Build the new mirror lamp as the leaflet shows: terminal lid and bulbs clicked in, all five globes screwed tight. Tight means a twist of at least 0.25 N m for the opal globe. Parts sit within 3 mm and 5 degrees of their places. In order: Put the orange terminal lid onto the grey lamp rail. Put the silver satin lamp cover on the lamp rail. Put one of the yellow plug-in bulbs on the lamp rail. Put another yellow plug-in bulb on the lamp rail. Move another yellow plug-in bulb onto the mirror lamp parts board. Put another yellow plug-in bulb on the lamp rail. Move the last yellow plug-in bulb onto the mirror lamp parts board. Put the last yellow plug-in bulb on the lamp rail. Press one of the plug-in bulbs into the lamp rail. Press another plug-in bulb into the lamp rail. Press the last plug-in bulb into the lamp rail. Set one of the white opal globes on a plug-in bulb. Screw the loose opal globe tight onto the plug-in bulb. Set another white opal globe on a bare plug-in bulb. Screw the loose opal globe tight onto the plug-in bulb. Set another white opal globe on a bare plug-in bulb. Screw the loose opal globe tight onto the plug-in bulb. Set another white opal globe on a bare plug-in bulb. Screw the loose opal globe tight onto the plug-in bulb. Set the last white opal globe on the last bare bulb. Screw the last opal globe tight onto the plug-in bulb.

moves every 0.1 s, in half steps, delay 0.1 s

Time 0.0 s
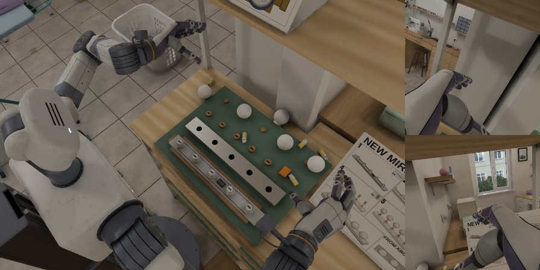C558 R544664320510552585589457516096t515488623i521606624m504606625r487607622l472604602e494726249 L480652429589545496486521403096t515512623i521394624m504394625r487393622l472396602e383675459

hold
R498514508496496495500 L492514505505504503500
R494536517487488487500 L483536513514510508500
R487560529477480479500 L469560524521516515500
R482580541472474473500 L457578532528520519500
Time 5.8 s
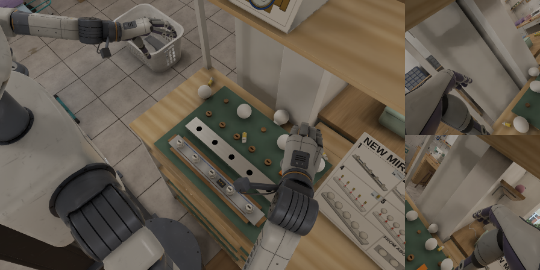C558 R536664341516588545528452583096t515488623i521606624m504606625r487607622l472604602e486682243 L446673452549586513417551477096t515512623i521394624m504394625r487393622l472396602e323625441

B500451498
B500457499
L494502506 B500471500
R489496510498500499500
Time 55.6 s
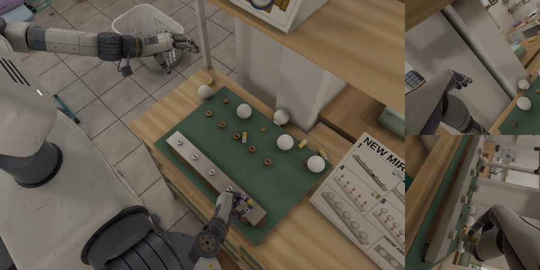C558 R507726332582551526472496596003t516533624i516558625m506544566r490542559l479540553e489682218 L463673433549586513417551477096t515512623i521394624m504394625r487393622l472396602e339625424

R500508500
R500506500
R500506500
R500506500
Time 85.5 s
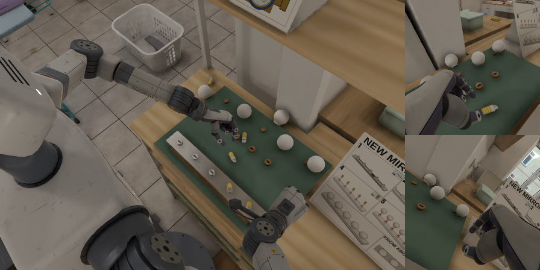C558 R537720331522593528565464566013t515527624i515567626m506544574r490540566l479539559e526650222 L495728389520585452407500462013t515473624i515434626m507456574r490460566l479461559e390659430

R553482427508484488500
R540486444505488491500
R524492468503492494500
R512498487
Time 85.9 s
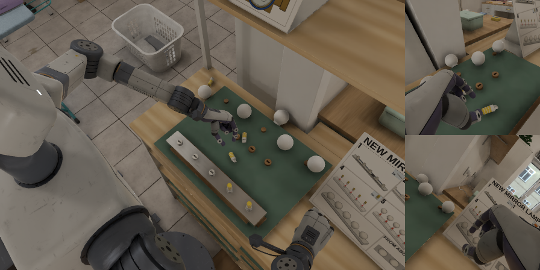C558 R550715313527589537553454571013t515527624i515567626m506544574r490540566l479539559e523634212 L495728389519585452407500462013t515473624i515434626m507456574r490460566l479461559e390659430

R503500497501500499500
hold
hold
hold
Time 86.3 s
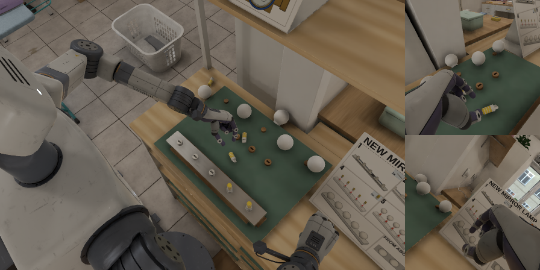C558 R551715311528588538551453572013t515527624i515567626m506544574r490540566l479539559e523632211 L495728390519585452407500462013t515473624i515434626m507456574r490460566l479461559e390659430

L504518490
L506534478
L509542473
L507540477499502499500
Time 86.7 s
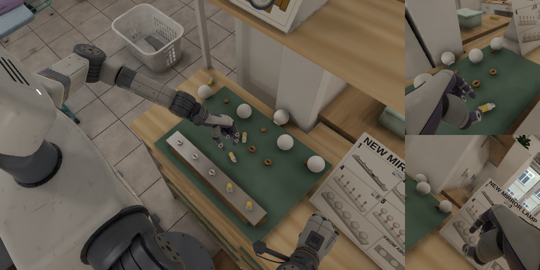C558 R551715311528588538551453572013t515527624i515567626m506544574r490540566l479539559e523632211 L496733387519586452407500463013t515473624i515434626m507456574r490460566l479461559e391662428

L506534478
L505528486500500500500
L505522488
L504520490
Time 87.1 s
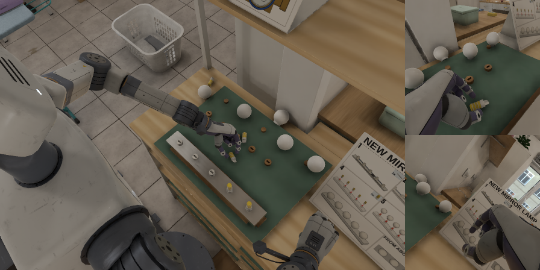C558 R551715311528588538551453572013t515527624i515567626m506544574r490540566l479539559e523632211 L498739383519585451407500463013t515473624i515434626m507456574r490460566l479461559e393668425

L504512493
hold
hold
Lt500495500i500505500
Lt500490500
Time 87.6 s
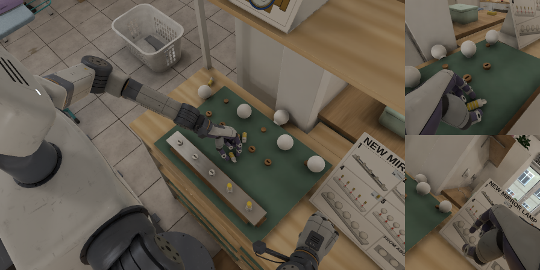C558 R551715311528588538551453572013t515527624i515567626m506544574r490540566l479539559e523632211 L498741382519585451407500463014t515473624i515434626m507456574r490460566l479461559e394670423

Li500506500
Lt500494500i501506500
Lt499499499i500502499
Lt499494498i501506498m500500499
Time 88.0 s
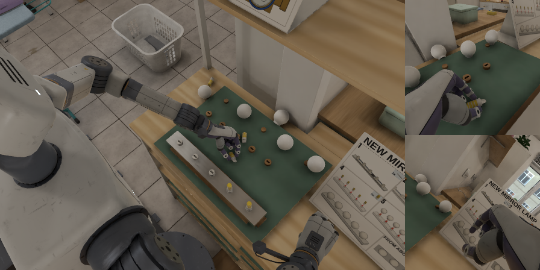C558 R551715311528588538551453572013t515527624i515567626m506544574r490540566l479539559e523632211 L498741381519585451407500463004t516467625i515439626m507456574r490460566l479461559e394670423

Lt500489496i502510496m500500497r500500497l501500498
Lt500485495i502512496
L499500501t500486496m500500497r500500497l501500497
L500484500m500500497r500500497l501500497
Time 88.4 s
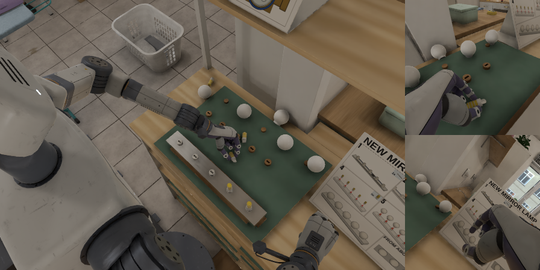C558 R551715311528588538551453572013t515527624i515567626m506544574r490540566l479539559e523632211 L498741381519585451407500463003t516466624i516442625m507456572r490460564l479461558e394670423

L500468500t500489497i501509497m500500497r500500497
L500460500t501494498i501505498m500500497r500500497l500500498e499476516
L500462500t501495499i501504499m500500497r500499497l500499498e501476517
L500476500m500500497r500499498e500486508
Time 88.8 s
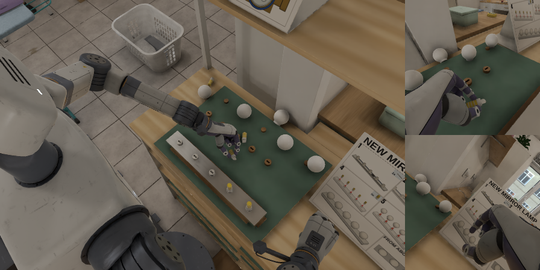C558 R551715311528588538551453572013t515527624i515567626m506544574r490540566l479539559e523632211 L498736382519585451407500463003t516466624i516441625m507456568r490460560l479461555e393667425

Lt500495499l500499499
Lr499498500
hold
L500500500499498501500
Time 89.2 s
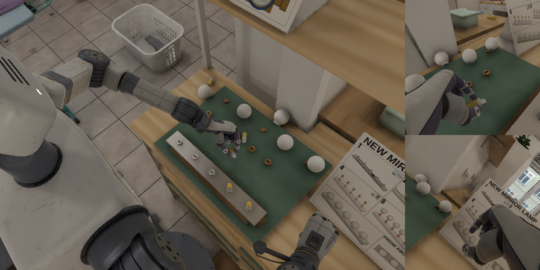C558 R551715311528588538551453572013t515527624i515567626m506544574r490540566l479539559e523632211 L498733382519585451407500463003t516466624i516440625m507456566r490459559l479460553e393666426

L493496502488490508500
L486492506475480513500
L481490509468474517500
L478492510464470522500
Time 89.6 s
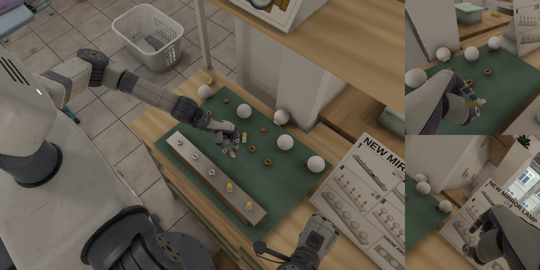C558 R551715311528588538551453572013t515527624i515567626m506544574r490540566l479539559e523632211 L497732382519582446410492457003t516466624i516440625m507456566r490458559l479460553e392665427

L476492511461468522500
L475490510461466522500
L475490510461466522500
L476490508461468522500
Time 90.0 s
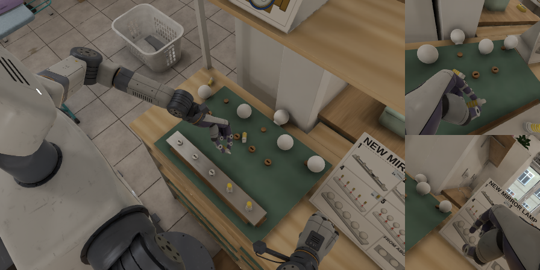C558 R551715311528588538551453572013t515527624i515567626m506544574r490540566l479539559e523632211 L492730384522568430425465443003t516466624i516440625m507456566r490458559l479460553e387664428

L475492510463468523500t501495498m500500501
L476494508463468523500e481488507
L475494507463466523500
L475494507463466523500
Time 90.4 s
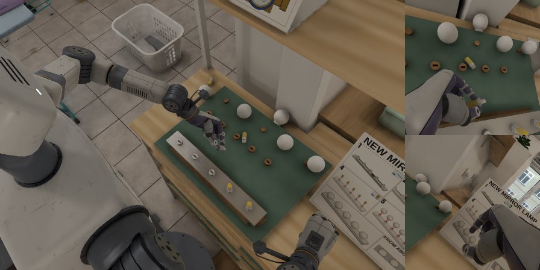C558 R551715311528588538551453572013t515527624i515567626m506544574r490540566l479539559e523632211 L487727385531551420448438441003t516466624i516440625m507456566r490458559l479460553e382662428

L472496507463468523500
L474498508463468523500
L475498507466466523500
L475498504464466524500
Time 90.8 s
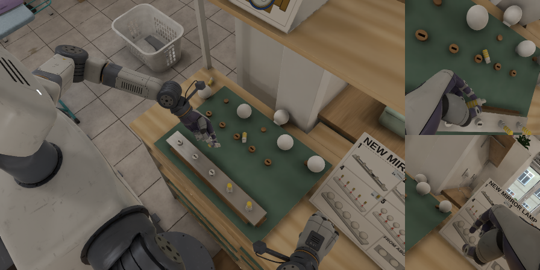C558 R551715311528588538551453572013t515527624i515567626m506544574r490540566l479539559e523632211 L482726386544535417474417451003t516466624i516440625m507456566r490458559l479460553e377661429

L475498504464468524500
L473498506463468523500
L473498506466466523500
L473498506464466524500
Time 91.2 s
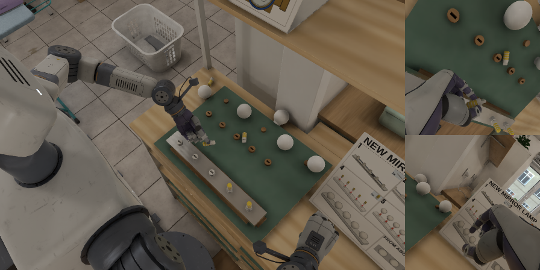C558 R551715311528588538551453572013t515527624i515567626m506544574r490540566l479539559e523632211 L477725388559523422500404472003t516466624i516440625m507456566r490458559l479460553e372660428

L473496503464468524500
L475496504464466524500e477486501
L473496503464466524500
L475496504464468524500t502495499
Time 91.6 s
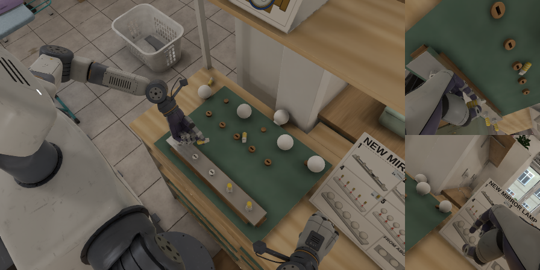C558 R551715311528588538551453572013t515527624i515567626m506544574r490540566l479539559e523632211 L472724389574516434521402500003t516466624i516440625m507456566r490458559l479460553e366658428

L476496503464468524500
L475496504464468524500
L475496501464468524500
L475496501463468526500
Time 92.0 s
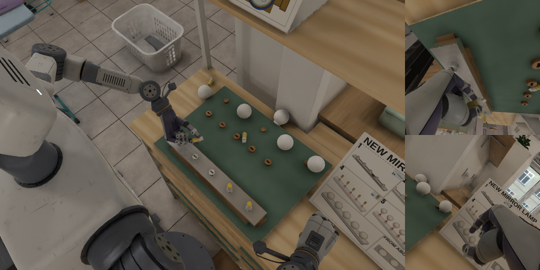C558 R551715311528588538551453572013t515527624i515567626m506544574r490540566l479539559e523632211 L467723391585516450535412531003t518466624i516440625m507456566r490458559l479460553e361656427

L476496503463468526500
L475496504464468524500
L475498504463468523500
L476500505463470523500
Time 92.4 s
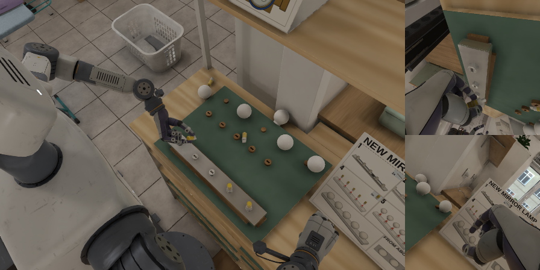C558 R551715311528588538551453572013t515527624i515567626m506544574r490540566l479539559e523632211 L463722392591521464539429558003t518466624i516440625m507456566r490458559l479460553e356654426

L476502503462470525500
L478500504462470525500
L476502505462470525500
L476502505462470525500
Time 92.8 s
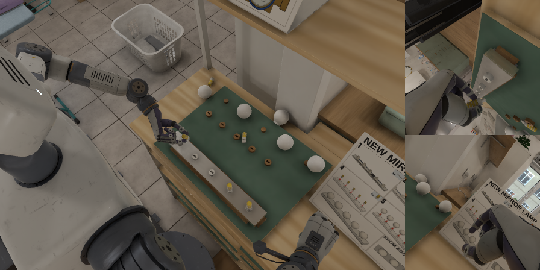C558 R551715311528588538551453572013t515527624i515567626m506544574r490540566l479539559e523632211 L457723393593531480532459585003t518466624i516440625m507456566r490458559l479460553e352652425

L478502504462470525500t499495499
L478502504463470523500
L480502504468474520500
L486500504475480515500
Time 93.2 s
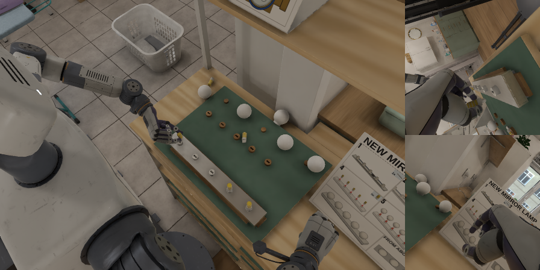C558 R551715311528588538551453572013t515527624i515567626m506544574r490540566l479539559e523632211 L452724394589544490516489598003t517466624i516440625m507456566r490458559l479460553e348650424

L493500502486490506500
hold
L500500500500500500500
hold
